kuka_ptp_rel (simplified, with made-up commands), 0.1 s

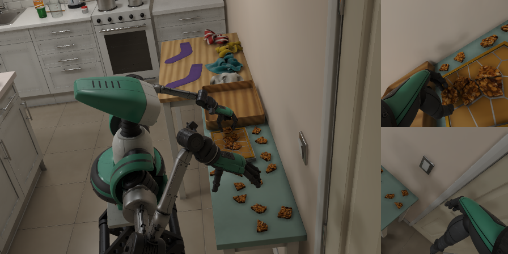R joints 116 95 -54 118 -80 106 -156, 318 -395 421, 3 -1 -100, 100 0 3, 96, tips 15 -12 123, 21 106 124, 4 106 125, -13 107 122, -28 104 102. L joints 59 92 -69 110 65 -40 34, 477 428 56, 3 -1 -100, -100 -5 -3, 42, tips 15 -15 124, 24 -73 125, 6 -71 125, -10 -40 62, -22 -39 56. Torso joints 269. Base. Camera 131 -1295 1229, 8 83 -54, 98 -17 -12

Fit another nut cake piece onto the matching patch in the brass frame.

L: PTP_REL {A1 -0.28, A2 -0.14, A3 -0.23, A4 -0.06, A5 -0.53, A6 0.39, A7 0.41}
L: GRIP(26.6)
